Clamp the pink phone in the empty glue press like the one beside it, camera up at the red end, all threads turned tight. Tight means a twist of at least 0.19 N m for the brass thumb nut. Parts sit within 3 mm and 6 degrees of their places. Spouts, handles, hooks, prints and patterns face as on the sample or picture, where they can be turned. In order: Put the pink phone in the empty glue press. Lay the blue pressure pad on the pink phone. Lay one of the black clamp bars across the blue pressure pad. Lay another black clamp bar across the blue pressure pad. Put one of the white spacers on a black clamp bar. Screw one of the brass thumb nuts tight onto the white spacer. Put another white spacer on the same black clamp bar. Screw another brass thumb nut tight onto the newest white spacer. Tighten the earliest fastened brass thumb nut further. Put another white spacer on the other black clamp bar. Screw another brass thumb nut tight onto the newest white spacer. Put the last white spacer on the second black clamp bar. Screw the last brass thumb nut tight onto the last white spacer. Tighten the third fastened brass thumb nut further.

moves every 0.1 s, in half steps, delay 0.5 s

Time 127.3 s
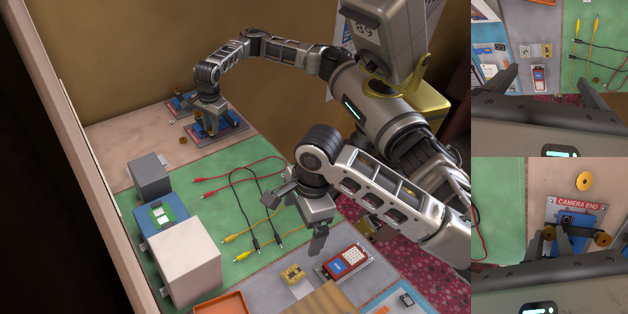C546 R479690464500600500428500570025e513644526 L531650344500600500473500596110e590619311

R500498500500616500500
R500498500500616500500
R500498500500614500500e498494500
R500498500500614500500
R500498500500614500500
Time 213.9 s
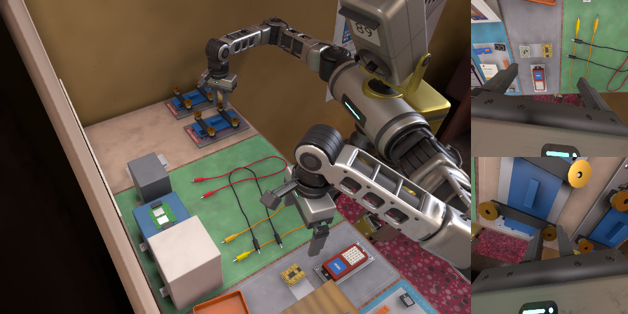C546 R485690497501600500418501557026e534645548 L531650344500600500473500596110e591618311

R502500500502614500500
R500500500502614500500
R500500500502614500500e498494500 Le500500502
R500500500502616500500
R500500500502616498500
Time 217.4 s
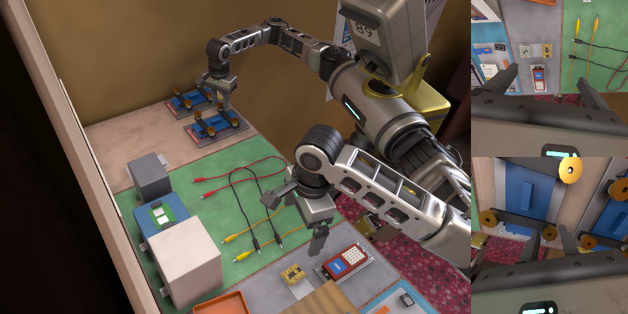C546 R486690497500600500409500542036e534644549 L531650344500600500473500596110e591618311

R500500500500392500500
R500500500500390500500e500494502
R500500500500390500500
R500500500500398500500
R500500500500436500500
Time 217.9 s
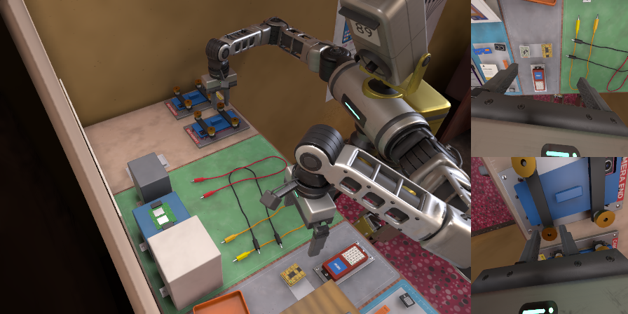C546 R486690497500600500416501446036e534645548 L531650344500600500473500596110e591618311

R500500500500476500500
hold
hold
R500500500500544500464
R500500500500586500500
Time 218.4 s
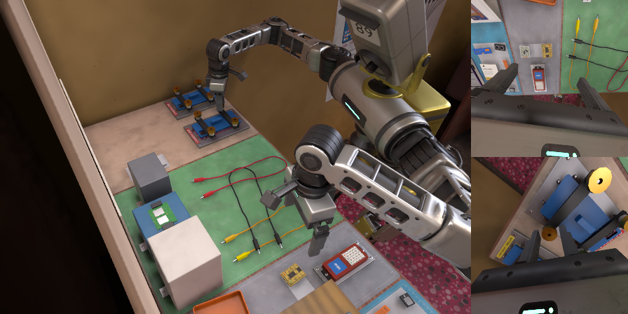C546 R486690497500600501494501400036e534644548 L531650344500600500473500596110e591618311

R500500500500604500500
R500500500500606500500
R500500500500606500500
R500500500500606502500e500494502
R500500500500606502500
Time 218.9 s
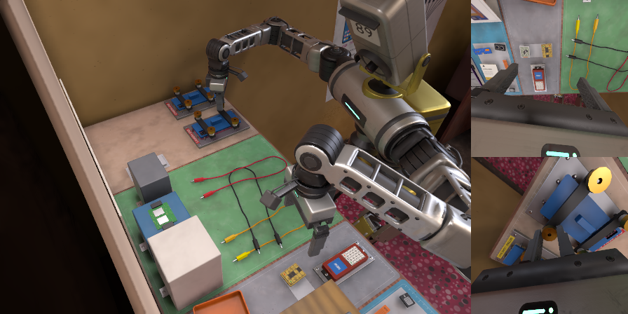C546 R486690497500600501469501405026e534645548 L531650344500600500473500596110e591618311

R500500500500606500500
R500500500500606500500
R500500500500606502500
R500498500502606502500
R500498500502606500500
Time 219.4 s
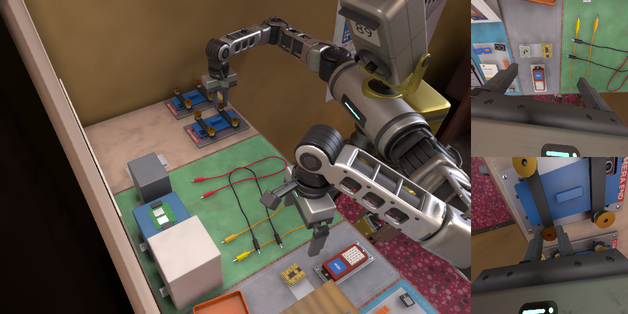C546 R485690497501600500404501472026e534644548 L531650344500600500473500596110e591618311

R500498500502606502500e500494502
R500498500502606502500
R502498500502606502500
R500498500502606502500
R500498500502608500500
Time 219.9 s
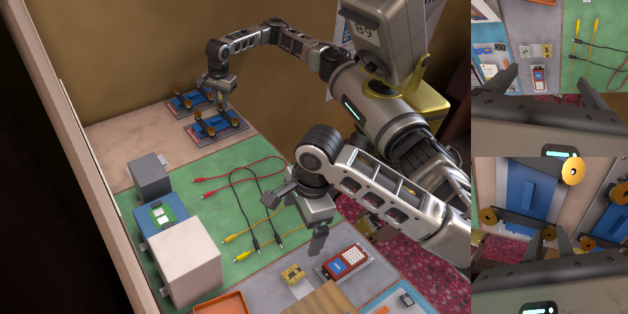C546 R485690497501600500417501555026e534645548 L531650344500600500473500596110e591618311

R500498500500604500500
R500498500500580500500
R500498500500552500500
R500498500500528500500
hold
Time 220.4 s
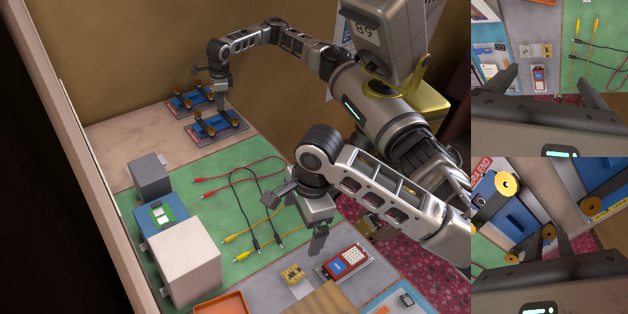C546 R486690497500600500497500600025e534644548 L531650344500600500473500596110e591618311

hold
hold
hold
hold
hold
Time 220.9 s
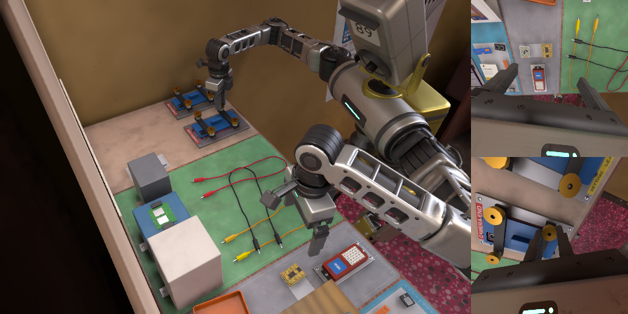C546 R486690497501600500544499590025e534645548 L531650344500600500473500596110e591618311

hold
R500498500500504500513
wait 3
R500490500
R502472500500498500500
R503462496500476500500e496486497 Le500500500
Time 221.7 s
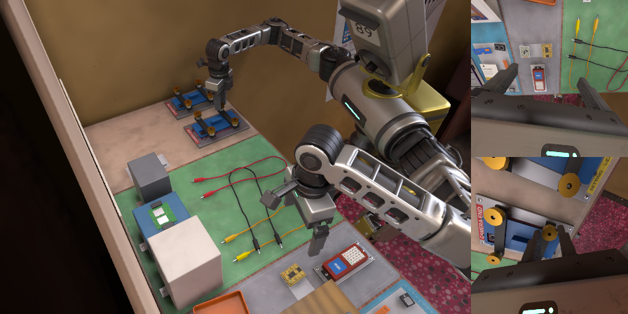C546 R486690497501600500546500589038e534645548 L531650344500600500473500596110e591618311

R506462491500440500500
R509470483500414500500
R515480476500404500500
R516486470500402500500
R518492469500402500500
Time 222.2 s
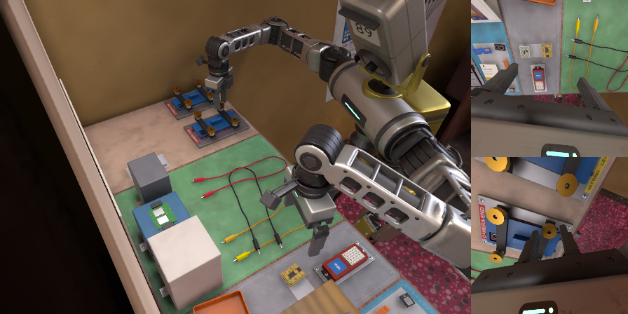C546 R486686497501600500544500590038e534643548 L531650344500600500473500596110e591618311

R518496469500402500500
R518498469500404500500e488496490
R518500467500404500500e488494490 Le498504500
R520500467500402500500
R520502467500402500500
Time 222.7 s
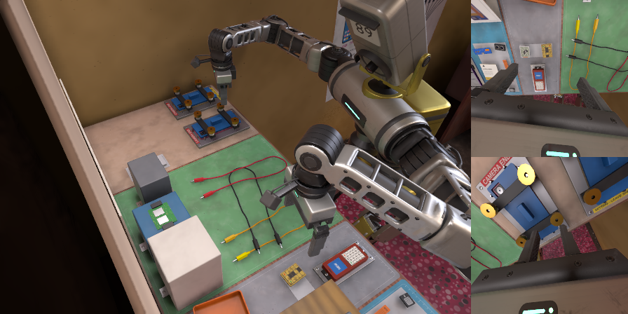C546 R489680491500600500466500594038e531643546 L531650344500600500473500596110e591618311

R518504469500404500500
R518510469500404500500
R515516472500404500500
R512520480500412500500
R506522489500426500500e496500497
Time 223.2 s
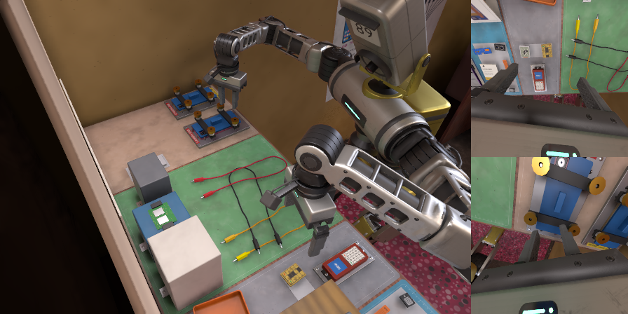C546 R494679482500600500405500532038e527642543 L531650344500600500473500596110e591619311

R503516494500450500500
R500508500500478500500
hold
R500500500
R500498500500500500500
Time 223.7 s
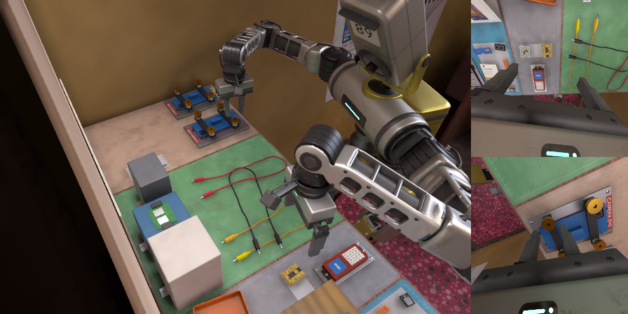C546 R498683476500600500413500451038e525644541 L531650344500600500473500596110e591619311

hold
R500500500
hold
hold
R500502500
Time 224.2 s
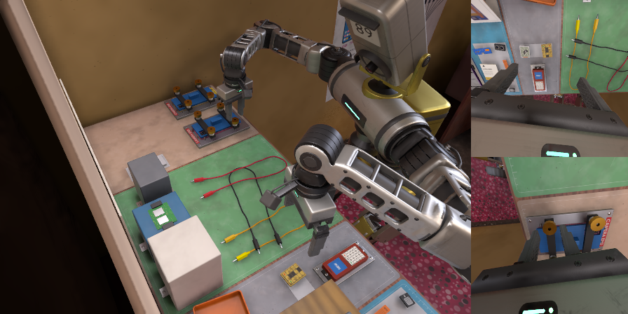C546 R498685475500600500422500438038e525644541 L531650344500600500473500596110e591619311

hold
R500502500
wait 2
R500508500
R500516500
R500524500
R500524500
R500516500
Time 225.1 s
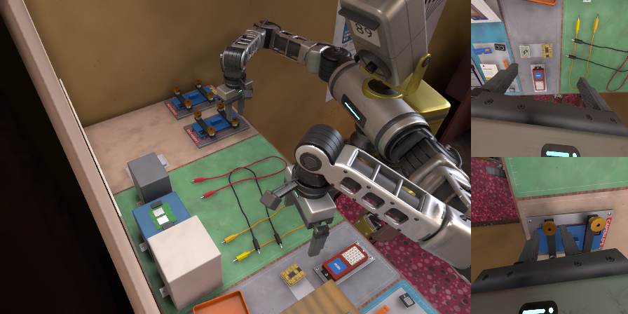C546 R498685475500600500422500438038e525644541 L531650344500600500473500596110e591619311

hold
hold
hold
R500500500500544500462
R500500500500588500500
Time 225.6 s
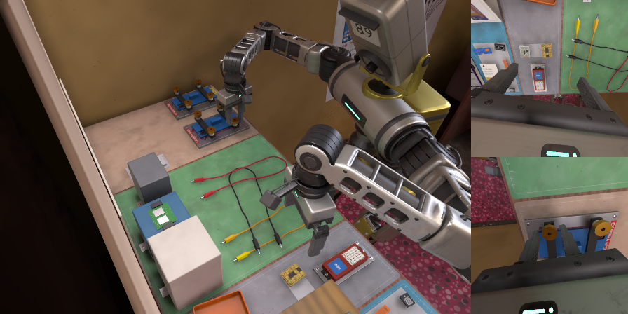C546 R498690475500600500422500438038e525646541 L531650344500600500473500596110e591619311

R500500500500608500500
R500500500498608500500
R500500500498608500500
R500500500500610500500e500496500
R500498500500610500500
R500498500500610500500
